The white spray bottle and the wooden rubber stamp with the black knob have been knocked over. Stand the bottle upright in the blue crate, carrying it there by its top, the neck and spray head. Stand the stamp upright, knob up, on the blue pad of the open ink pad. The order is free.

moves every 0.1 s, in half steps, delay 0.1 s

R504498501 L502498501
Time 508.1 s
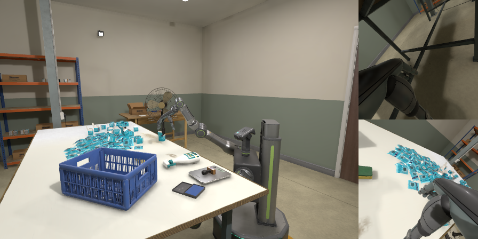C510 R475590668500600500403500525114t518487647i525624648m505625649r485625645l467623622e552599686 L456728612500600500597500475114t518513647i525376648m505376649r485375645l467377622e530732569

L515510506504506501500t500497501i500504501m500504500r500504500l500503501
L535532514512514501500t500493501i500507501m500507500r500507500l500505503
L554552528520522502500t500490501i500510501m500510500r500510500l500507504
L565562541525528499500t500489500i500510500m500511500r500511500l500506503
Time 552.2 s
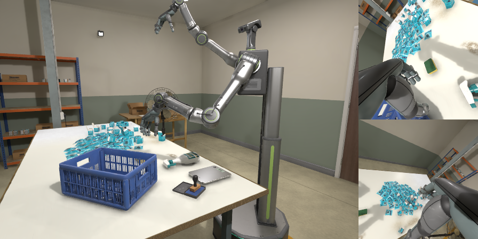C510 R474395668500600500403500525114t518487647i525624648m505625649r485625645l467623622e552404686 L460580571499597476567483428062t518485648i525404649m505404649r485403645l467401630e551547536

L567600529531508469500
L565600529531508469500
L563598528531508471500
L559590527528508473500
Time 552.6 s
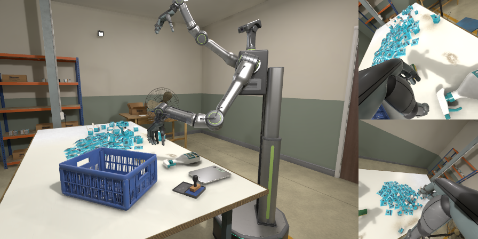C510 R474395668500600500403500525114t518487647i525624648m505625649r485625645l467623622e552404686 L472598578516598494559485421062t518485648i525404649m505404649r485403645l467401630e556551536

L552580523525508476500
L545568519521506479500
L539556517517506484500
L526534511511504491500
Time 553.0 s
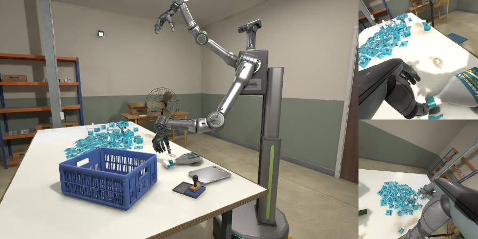C510 R474395668500600500403500525114t518487647i525624648m505625649r485625645l467623622e552404686 L481613583532594508553490416062t518485648i525404649m505404649r485403645l467401630e558553539

L515516506505502495500
L506502502
hold
hold
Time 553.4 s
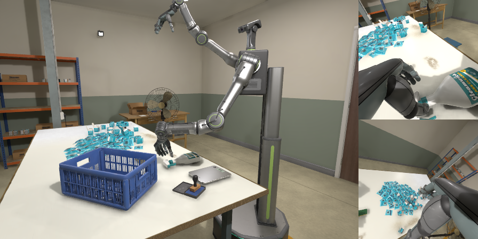C510 R474395668500600500403500525114t518487647i525624648m505625649r485625645l467623622e552404686 L485618584536592512551491415062t518485648i525404649m505404649r485403645l467401630e558554541

hold
hold
L502498501
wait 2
L510520503502502501500
L519544505503504503500
L527560508505504504500
L527558508
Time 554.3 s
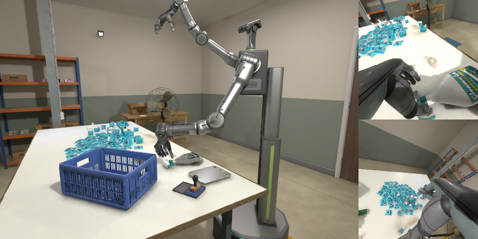C510 R474395668500600500403500525114t518487647i525624648m505625649r485625645l467623622e552404686 L486621584536592513550492414062t518485648i525404649m505404649r485403645l467401630e558554542

L523548507
L519538505
L513522506
hold
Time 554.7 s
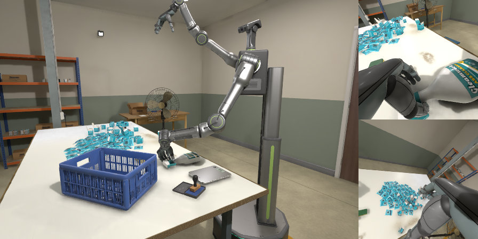C510 R474395668500600500403500525114t518487647i525624648m505625649r485625645l467623622e552404686 L489630585535592514550494413062t518484648i525404649m505404649r485403645l467401630e560556544

L504500501
L504500501500500500500
hold
Lt500498500i500502500m500501500r500502500l500502500
Lt500495500i500505500m500505500r500505500l500506500
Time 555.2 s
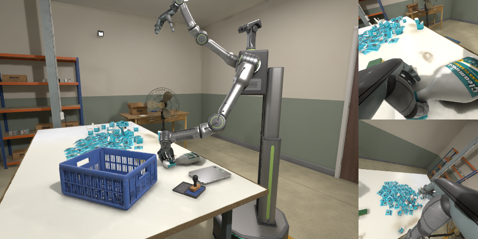C510 R474395668500600500403500525114t518487647i525624648m505625649r485625645l467623622e552404686 L490632586535593514550495413062t518484648i525404649m505404649r486404644l467401630e561557544

Lt500495500
Lt500495500i500505500m500505500r500505500l500506500
Lt500501500i500505500m500505500r499505500l500506500
Li500505500m500505500l500506500
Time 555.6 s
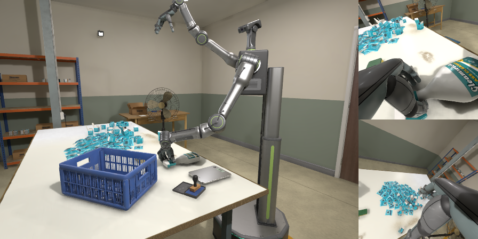C510 R474395668500600500403500525114t518487647i525624648m505625649r485625645l467623622e552404686 L490632586535593515550495413052t518480648i525410649m505410649r486408644l467408630e561557544

Li500505500m500505500r499504500l500505500
Li500504500m500505500r500504500l500505500
Li500504500m500505500r500504500l500505500
Li500504500m500505500r500504500l500505500
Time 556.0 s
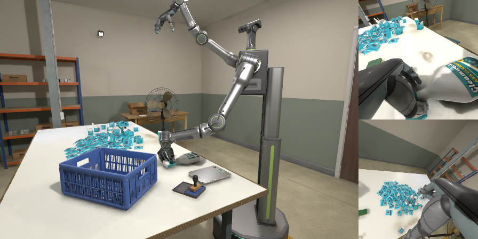C510 R474395668500600500403500525114t518487647i525624648m505625649r485625645l467623622e552404686 L490632586535593514550495413048t518482648i525416649m505416649r485413644l467415630e561557544

Li500504500m500505500r500504500l500505500
Li500504500m500505500r500499500l500505500
Li500504500m500505500l500505500
Li500504500m500505500l499500500
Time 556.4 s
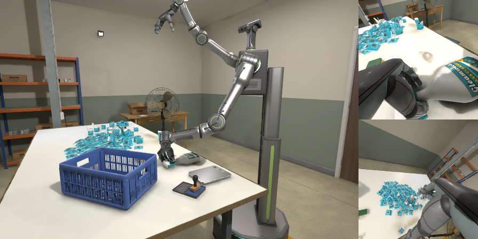C510 R474395668500600500403500525114t518487647i525624648m505625649r485625645l467623622e552404686 L490632586535593514550495413043t518483648i525421649m505423649r485415644l467421630e561557544

Li500504500m500505500l500499500
Li500504500m500505500
Li500505500m500505500
Li500505500m500505500
